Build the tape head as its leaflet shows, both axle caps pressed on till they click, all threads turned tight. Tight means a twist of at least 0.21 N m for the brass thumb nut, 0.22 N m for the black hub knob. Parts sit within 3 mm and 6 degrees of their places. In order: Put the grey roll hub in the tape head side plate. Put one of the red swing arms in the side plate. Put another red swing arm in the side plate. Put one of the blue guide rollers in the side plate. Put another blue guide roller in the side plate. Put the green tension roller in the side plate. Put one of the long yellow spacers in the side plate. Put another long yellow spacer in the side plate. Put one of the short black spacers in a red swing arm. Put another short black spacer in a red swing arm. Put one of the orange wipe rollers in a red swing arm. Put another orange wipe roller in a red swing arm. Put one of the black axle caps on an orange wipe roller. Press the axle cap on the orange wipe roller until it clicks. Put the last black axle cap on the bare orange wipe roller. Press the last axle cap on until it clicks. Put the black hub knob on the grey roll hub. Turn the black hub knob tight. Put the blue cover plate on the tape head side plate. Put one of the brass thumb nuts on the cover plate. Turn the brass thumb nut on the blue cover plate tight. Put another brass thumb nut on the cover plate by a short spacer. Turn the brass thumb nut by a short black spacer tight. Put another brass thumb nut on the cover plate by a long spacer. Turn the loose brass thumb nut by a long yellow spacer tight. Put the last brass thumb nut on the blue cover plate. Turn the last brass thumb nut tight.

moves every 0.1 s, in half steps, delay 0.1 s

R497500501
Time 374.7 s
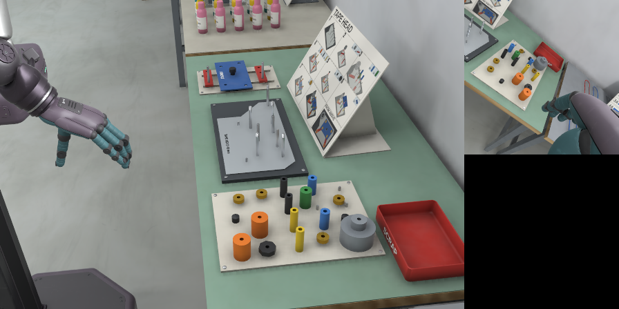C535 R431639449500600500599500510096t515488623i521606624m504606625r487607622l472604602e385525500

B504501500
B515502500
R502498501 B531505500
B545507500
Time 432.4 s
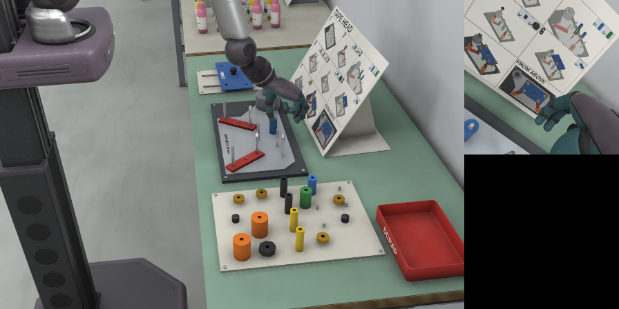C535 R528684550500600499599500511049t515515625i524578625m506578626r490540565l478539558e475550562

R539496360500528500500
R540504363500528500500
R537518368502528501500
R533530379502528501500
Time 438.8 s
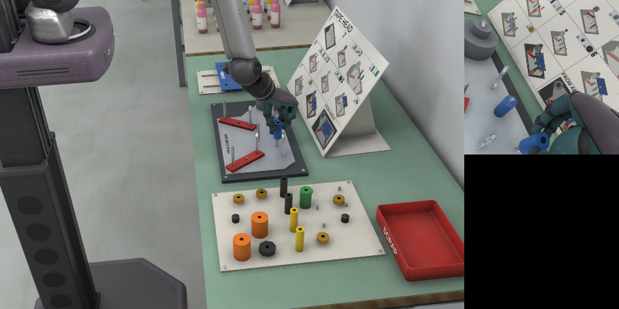C535 R523692555502600498579500561015t515531625i524561625m506561625r490542560l479540555e482555546

R498534499
R498528499
R498522499
hold
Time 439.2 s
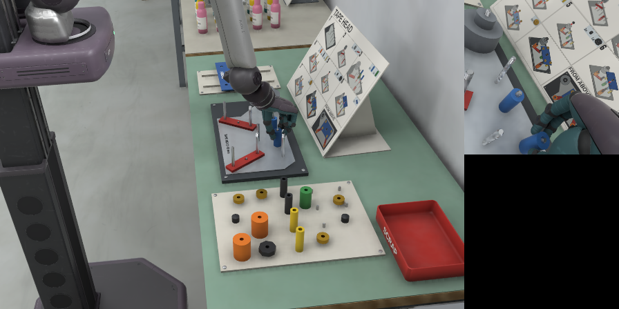C535 R523698555502600498579500561015t515531625i524561625m506561625r490542560l479541555e484561547

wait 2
Rt500504499i499498500
R499498497t500501500i500499500m500499500
Rt500499500i500501500m500501500
R499494497t500497500i500503500m500503500
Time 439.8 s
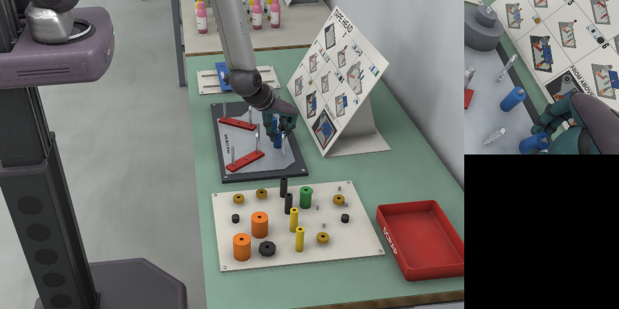C535 R523699555502600498579499561015t515531625i524561625m506561625r490542560l479541555e484562547

R498482499t500495500i500506500m500506500
R497466496t500484500i500517500m500517500r500500502l500500502
R500450484500508500500t500483500i500517500m500518500
R505442466502518501500t500488500m500513500
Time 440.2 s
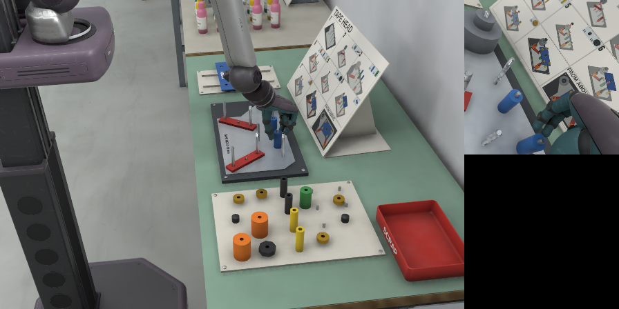C535 R523696555502600498579499561037t515521625i524573626m506573626r490542561l478540556e483560546

R510448439502530501500r500500502l500500502e485458481
R515462417502538501500r500500502
R519476401502544501500r500500502
R522484396503546499500
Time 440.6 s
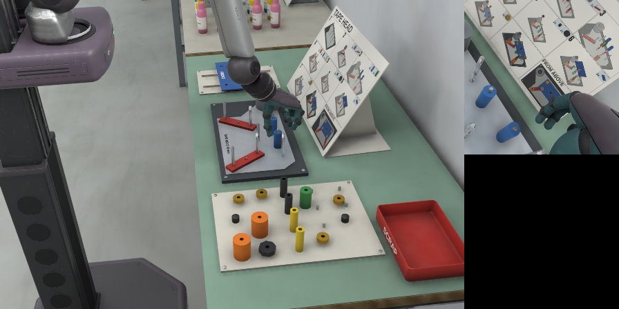C535 R525688545502600499588499547054t515512625i524581625m506581625r490542564l478540558e481553544

R521490393503548499500r500499501l500499501
R521494393500548500500
R521498393500548500500r500499501
R521502393500546500500r500499501l501500501
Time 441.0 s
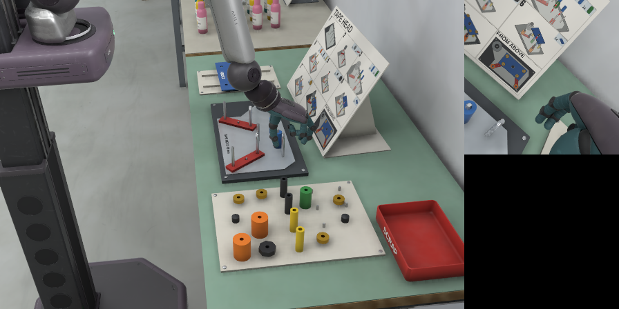C535 R529686527501600499598499520054t515512625i524581625m506581625r490541565l478539559e481551537

R521506393500546500500l501500501
R520508395502546501500
R520512399502546501500
R519516406500546500500
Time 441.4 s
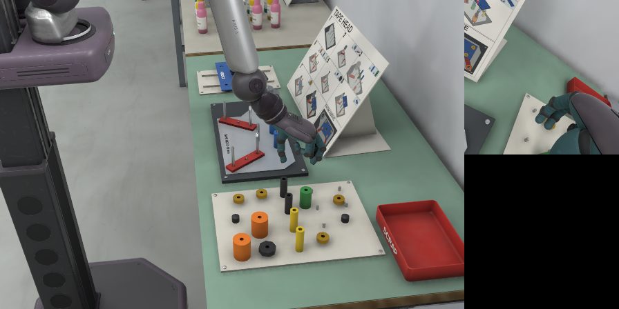C535 R533687510500600500600500494054t515512625i524581625m506581625r490540566l479539560e482554530

R515522422500540500500e514538499
R511526442500532500500e514538508
R505524466500520500500e512534507
R502520483
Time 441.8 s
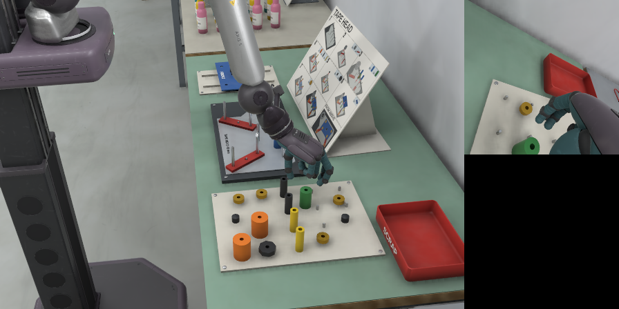C535 R535691497500600501596500471054t515512625i524581625m506581625r490540566l479539560e484559528

hold
hold
hold
R497500501
hold
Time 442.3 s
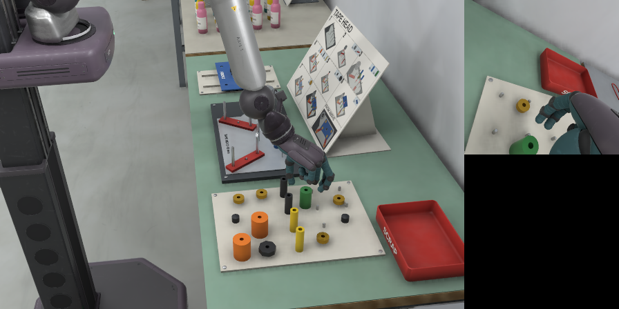C535 R536693495500600500595500469054t515512625i524581625m506581625r490540566l479539560e485562528

hold
hold
R497516501t500506500i500494500m500494500
R496532500t500512500i500488500m500488500
R496542500i500488500m500488500
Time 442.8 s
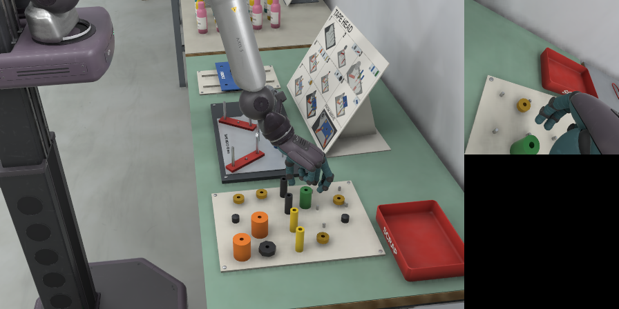C535 R535695496500600500595500469048t515515625i524578625m506578625r490540566l479539560e485562528

R497538501t500512500i500488500m500488500
R497526501t500503499i499498500m500498500
R497514501t500508498i499496499m500496499r500501498l500500498
R498504499t501512497i499493499m500494498r500500497
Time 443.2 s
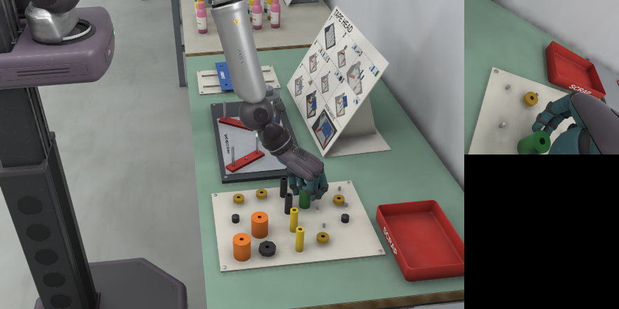C535 R535701496500600500595500469025t515527625i524566626m506567626r490540566l479539560e486569529

Rt501512497i499493498m500493498r500500497l501500497
Rr500500497
R498498499i499494498r500500497l501501498
R498488499r500500497l501500498
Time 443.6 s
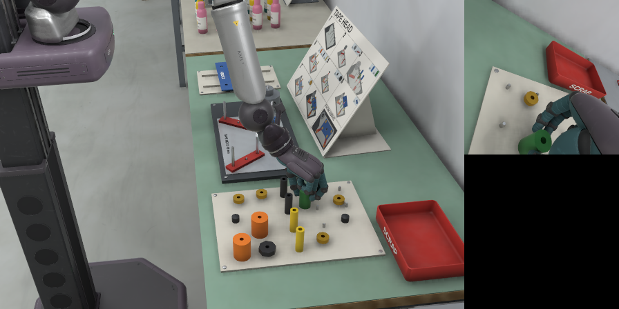C535 R535701496500600500595500469020t515529624i523565625m506565625r490540562l479539557e487569529

R497472501r500500497l500500498
R497450505500496500500
R493432517500490500500r500501497l500500498
R480428546500484500500
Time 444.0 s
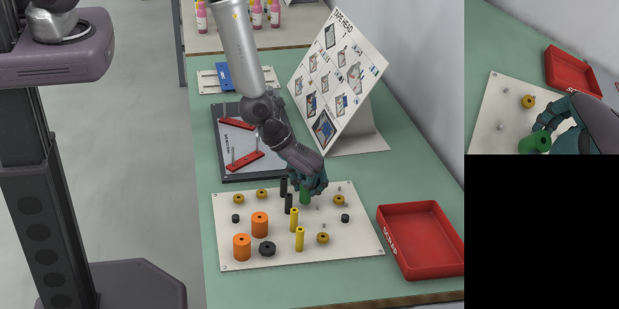C535 R535696496500600500595500470020t515529624i524564625m506565625r490540559l479540554e486566528

R466434579500478500500l500501498
R457446609500476500500
R453456620500474500500r499501499l500501499
R451466624500474500500e475460584
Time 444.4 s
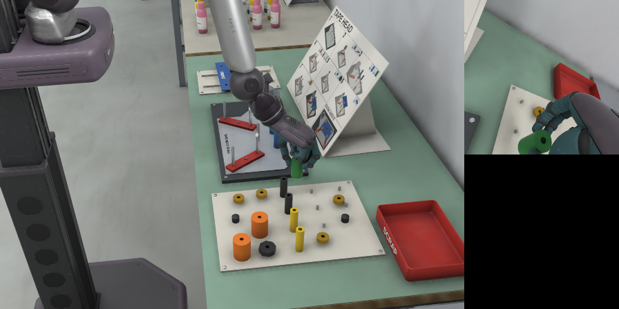C535 R530686509500600500598500482020t515529624i524564625m506565625r490541557l478541552e482554534

R451472624500474500500e472466585
R451476626500474500500r500502499l500501499e471472587
R451480626502474501500e469474583
R448484626502474501500e466478579
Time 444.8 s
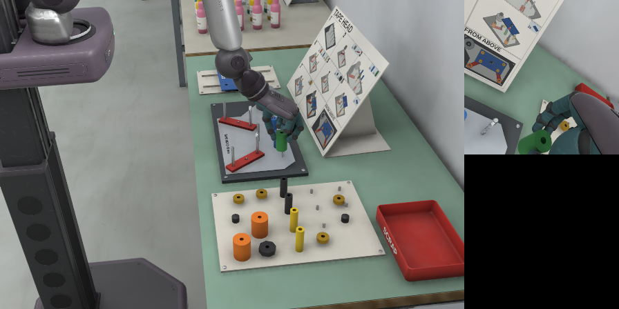C535 R522681531501600500600499497020t515529624i524564625m506565625r490543556l478542551e477547549

R449488625502474501500
R452492619500474500500
R457498609500474500500
R463508589500478500500
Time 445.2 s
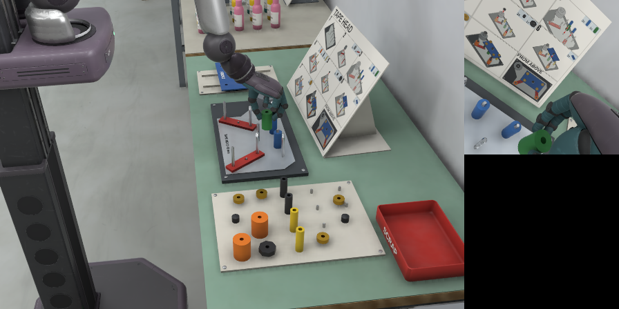C535 R514679552500600500599500512020t515529624i524564625m506565625r490543556l478542551e471544562

R473516567502482501500
R481518540
R491516518
R495508504500498500500
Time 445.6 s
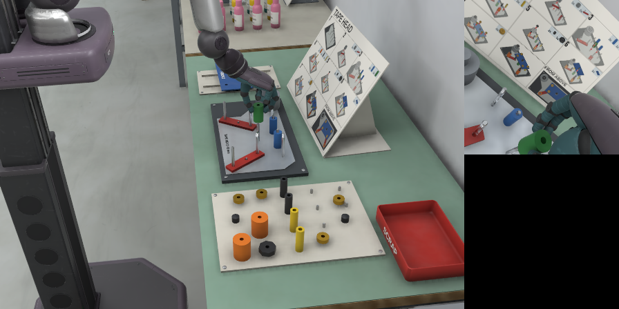C535 R510682563500600500598500522020t515529624i524564625m506565625r490543556l478542551e469545570

hold
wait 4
R500498496
hold
hold
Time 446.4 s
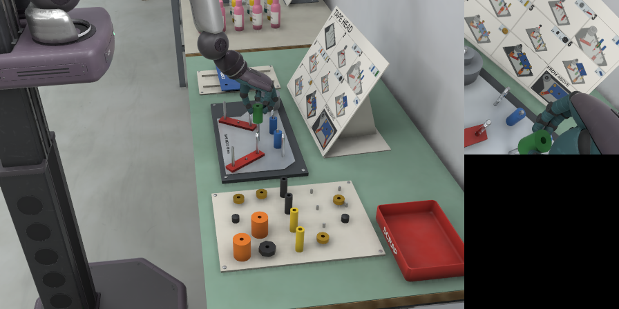C535 R510683563500600500597500522020t515529624i524564625m506565625r490543556l478542551e469546571

hold
hold
R498504499
R498510499
R498514499
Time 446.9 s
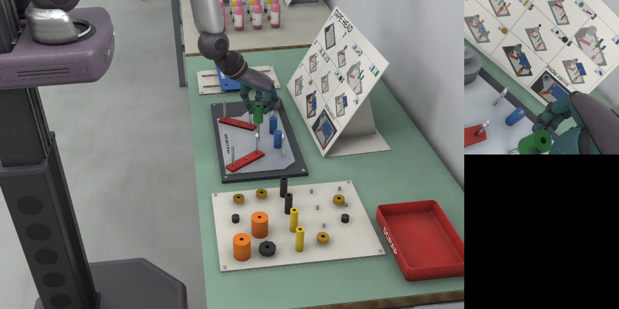C535 R510683563500600500597500522020t515529624i524564625m506565625r490543556l478542551e469546570

R498512499
R499512497
R497514496
R497518496
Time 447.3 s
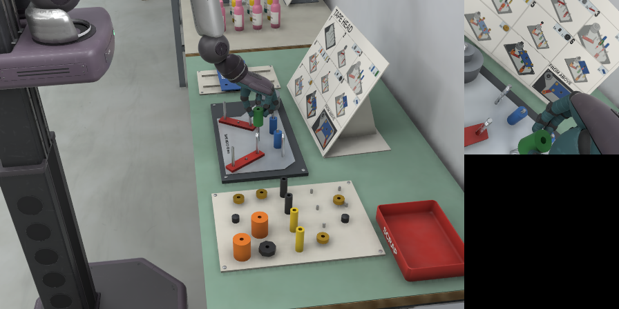C535 R510685563500600500597500522020t515529624i524564625m506565625r490543556l478542551e470549571

R496520498
R498524499
R498528499
R498534499
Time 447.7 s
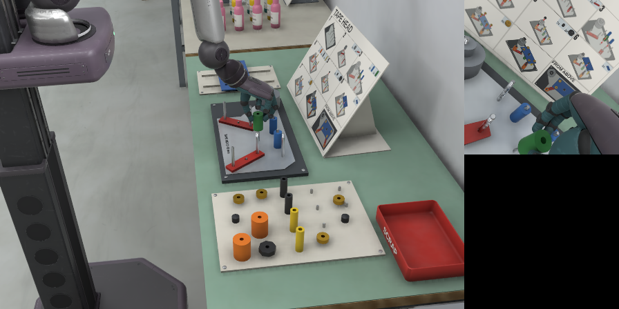C535 R510689563500600500597500522020t515529624i524564625m506565625r490543556l478542551e472552572

R499536497e510542515
R499536497e509542516
R498532499e509538514
R496526498e508530507
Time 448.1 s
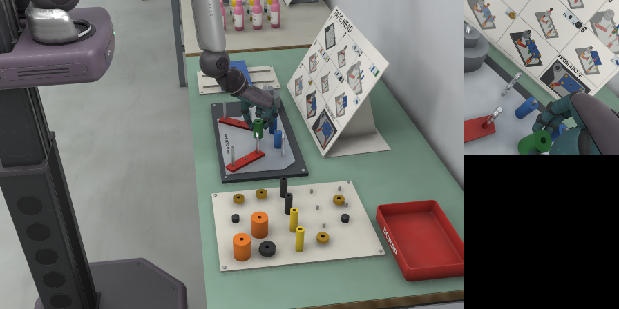C535 R510696563500600500597500522020t515529624i524564625m506565625r490543556l478542551e474559574

R496520498e506524501
R497512496
R499506497
hold
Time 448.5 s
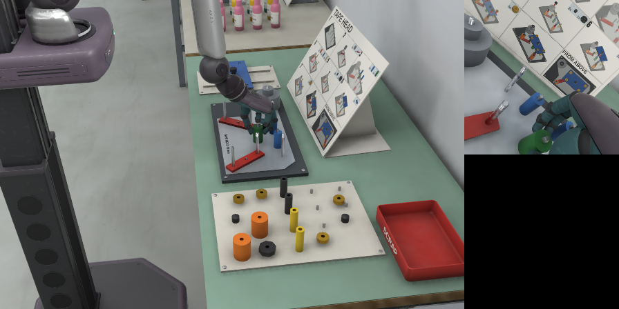C535 R510699563500600500597500522020t515529624i524564625m506565625r490543556l478542551e475563574

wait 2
R498498499t500505499i500497500m500498500
Rt500501500i500499500m500499500
Rt500498500i500502500m500502500
R497494496t500496500i500504500m500504500
R497478496t500490500i500511500m500511500r500499502l500499501
R498456495t500490500i500510500m500511500r500500504l500500503
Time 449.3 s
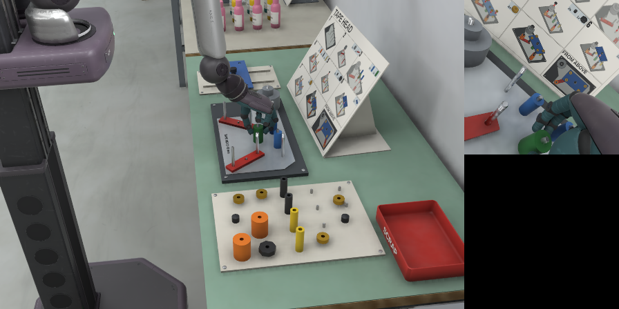C535 R510699563500600500597500522025t515527624i524566625m506567625r490543556l478542551e475563574

R502434476500506500500t500493500m500507500r500499505l500499503
R508424452500512500500r500497505l501498506
R513430416500520500500r500497504
R519444390500524500500r500499504l500500503
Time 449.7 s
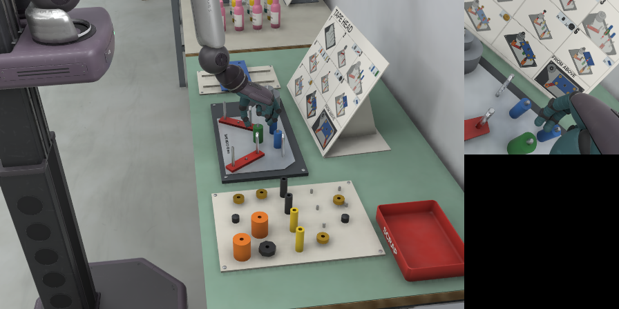C535 R510690560500600500598500520044t515518624i524576625m506577625r490541561l478540555e473554571

R523462369500528500500r500500502l500500502
R522474362500530500500r500500502e521482418
R524484358500530500500r500500502e521492418
R523488360500530500500
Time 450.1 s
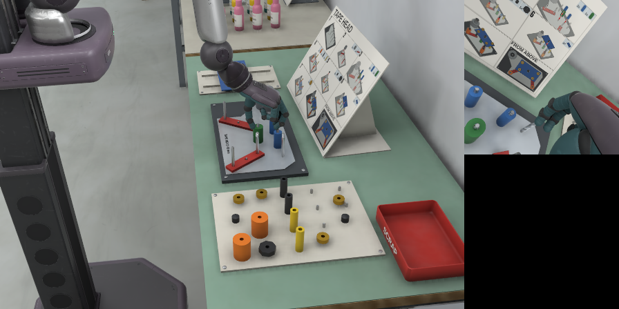C535 R514682540500600500600500504044t515517624i524576625m506577625r490540565l478540559e475547558

R522494358500530500500l501500501
R521496359500530500500
R522500358501530498500
R523504360500530500500
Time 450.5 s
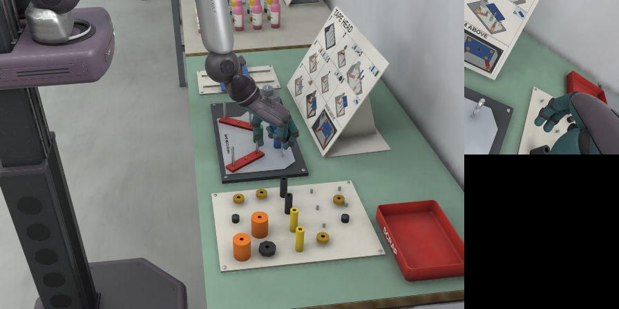C535 R518681517500600500599500487044t515517624i524576625m506577625r490540566l479539560e478546543

R523508360500530500500e512522415
R523510360498528499500
R523512360498528499500
R522516362498530499500
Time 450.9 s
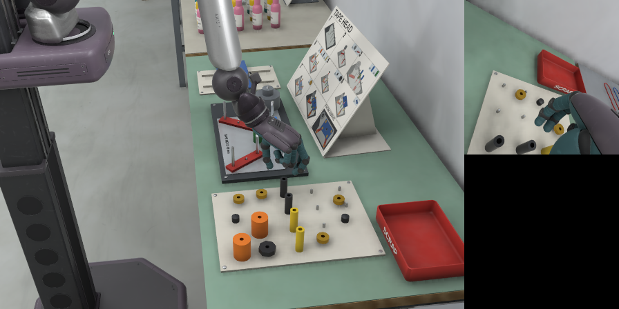C535 R522682493500600501595500470044t515517624i524576625m506577625r490540566l479539560e480549528

R522518366500530500500
R520522374500530500500
R517522393500526500500
R512526418498520499500
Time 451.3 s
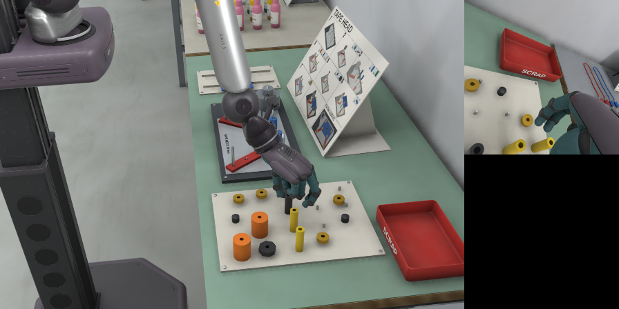C535 R526685470500600500589501454044t515517624i524576625m506577625r490540566l479539560e479555512

R507524449498512499500
R503522474
hold
hold
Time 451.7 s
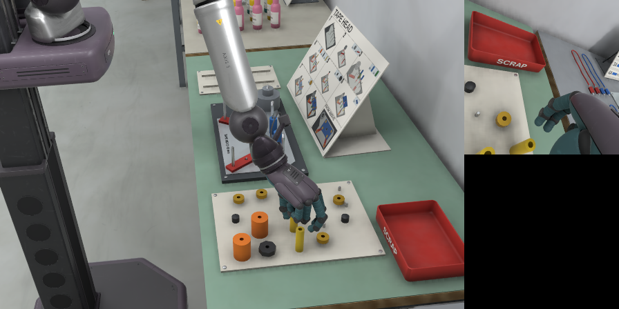C535 R528690459500600500584501446044t515517624i524576625m506577625r490540566l479539560e479561505

R497500501
hold
hold
hold
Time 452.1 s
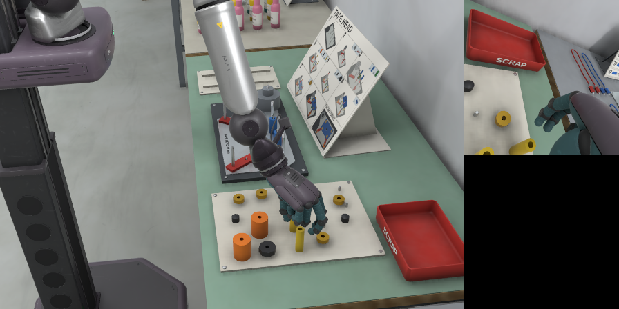C535 R528691459500600500584500446044t515517624i524576625m506577625r490540566l479539560e480561505

hold
R498498504
hold
R498498504
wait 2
R497524501t500512500i500488500m500488500
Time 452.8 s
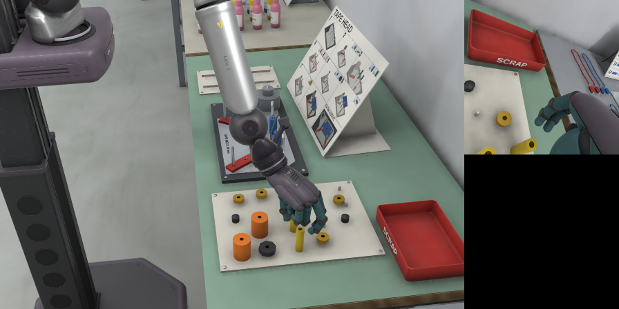C535 R528691459500600500584500446044t515517624i524576625m506577625r490540566l479539560e480561506

R496548500
R495562502t500511500i500488500m500488500
R497554501t500510500
R499536502t500502500i500495500m500495500
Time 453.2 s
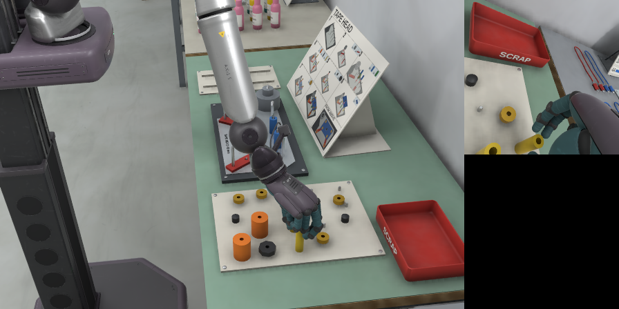C535 R528697459500600500584500446022t515528624i524565625m506565625r490540566l479539560e481567506

R499518502t500502500i500495500m500495500
Ri500499500m500499500
Rt501506499i499498499m500498499r500500499l500500499
R497500501t501510497i499497498m500497498r500500497l500500497
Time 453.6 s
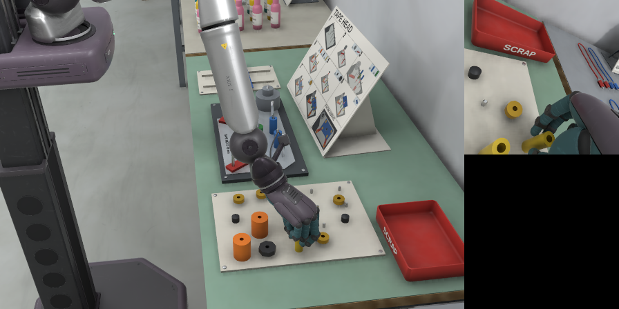C535 R528702459500600500584500446013t515532624i524560626m506560626r490540566l479539560e482572506

R497498501t501511497i499495498m500496498
R498486499i499494498m500495498r500500497l501500497
R498470499r500500497l501501498e496478503
R498446499501496498500r500500497l501501498
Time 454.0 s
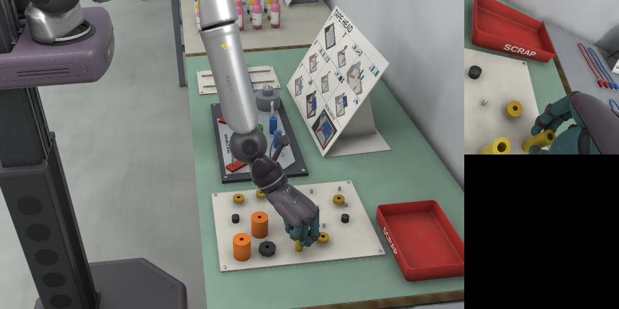C535 R528701459500600500584500446010t516535624i524560625m506560625r490540563l479539557e482571506

R499428506501490498500r500500497l500500498
R496414532500484500500
R494412562500478500500t500509497r500501497l500500498
R491422597500474500500
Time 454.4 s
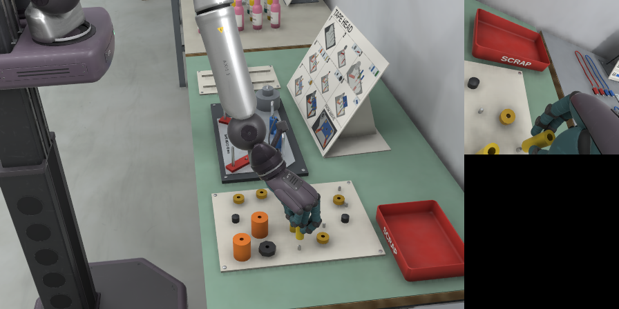C535 R528691460501600500587500450010t516535624i524559625m506559625r490540560l479540554e480562505

R491440618500472500500
R491456631502474501500r500501498l500501498
R491466634502474501500e498458588
R490474636502474501500e497466589
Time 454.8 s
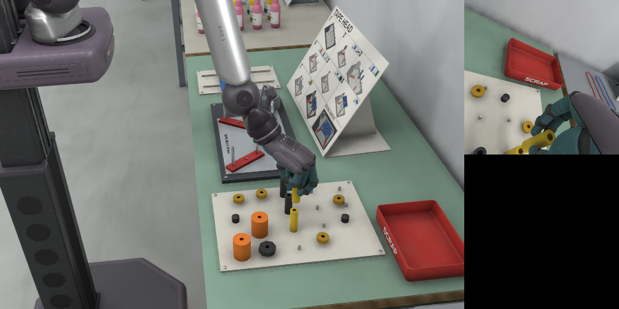C535 R527680478500600500593499464010t516535624i524559625m506559625r490541558l479541552e477549515

R490478636500474500500t499508498i499495499r499501499l500501499e495472590
R490482637500474500500e491476584
R488484637500474500500e488478585
R488486637500472500500e488482582
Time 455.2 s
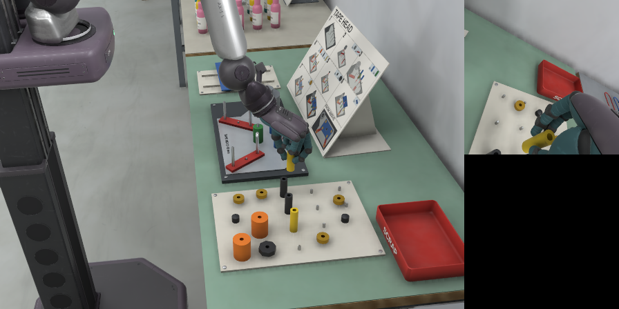C535 R526676501500600500598500478010t515535624i524559625m506559625r490542556l478542551e477544531

R490488636500472500500e484482580
R490492636500474500500e482488579
R490494636502474501500e481492578
R490494637502474501500e478494579
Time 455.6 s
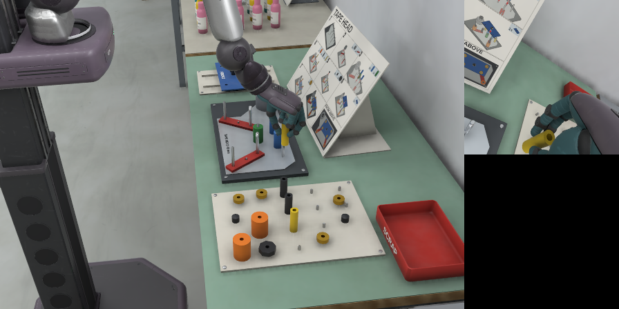C535 R524674524500600500600500494010t515534624i524559625m506559625r490542556l478542551e474541545

R490496637502472501500e477496576
R488498637500474500500e475496573
R489500635500474500500e475502571
R490502637500474500500e475506568
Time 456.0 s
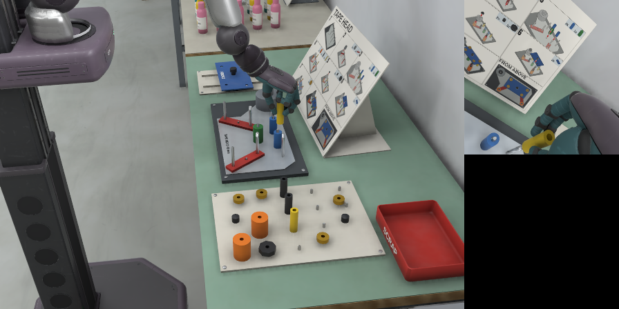C535 R523673548500600500600500509010t515534624i524559625m506559625r490542556l478542551e470540558

R490506636501472498500
R490508629501472498500
R490510615501474498500
R492514595500478500500
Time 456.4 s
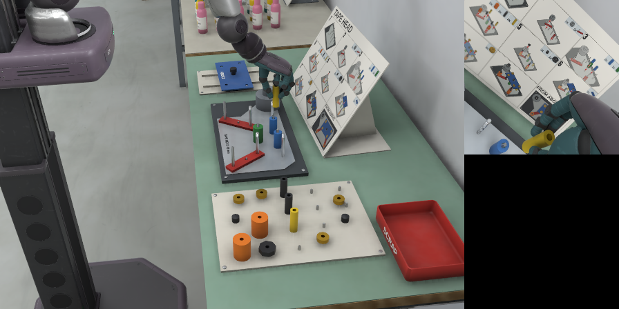C535 R522675571500600500597500525010t515534624i524559625m506559625r490542556l478542551e466541570

R493518571502482501500
R495518543
R499514520
hold
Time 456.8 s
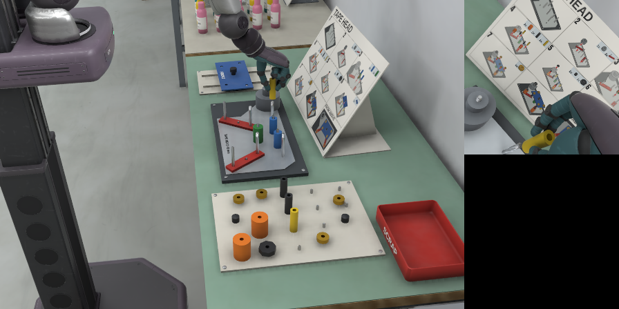C535 R521677585500600500593500536010t515534624i524559625m506559625r490542556l478542551e465544575

R498504499
hold
hold
hold
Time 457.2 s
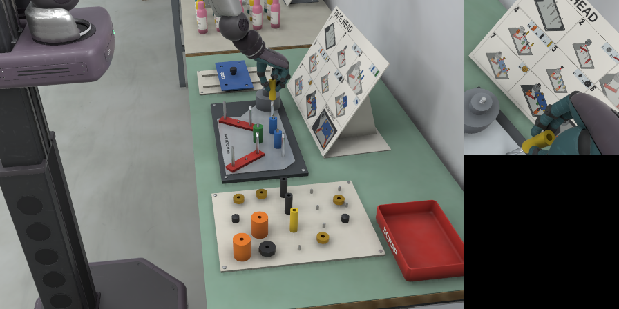C535 R521679586500600501593500536010t515534624i524559625m506559625r490542556l478542551e466545575

hold
hold
hold
R498498495
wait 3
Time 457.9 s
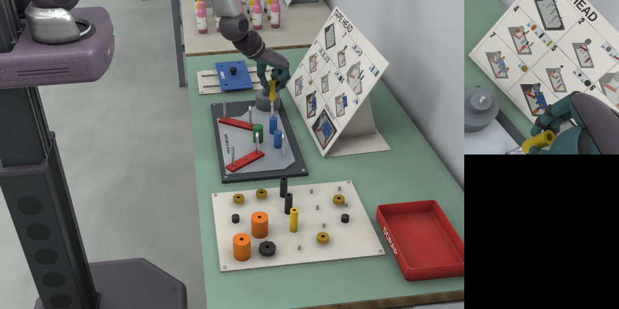C535 R521679585500600501593500536010t515534624i524559625m506559625r490542556l478542551e466545575

R499498497498500499500
hold
hold
R497504501
R497508501
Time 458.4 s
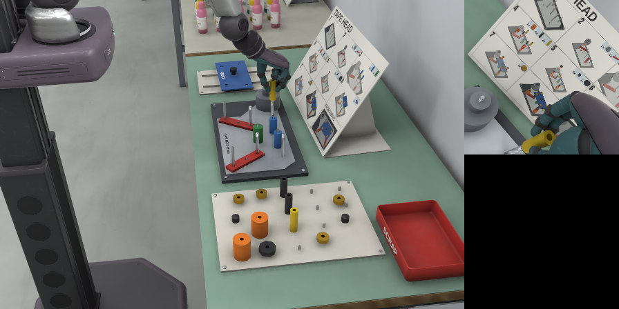C535 R521679585500600500593500536010t515534624i524559625m506559625r490542556l478542551e465545576

R497512501
R498512499
R497514496502500501500
R497514496
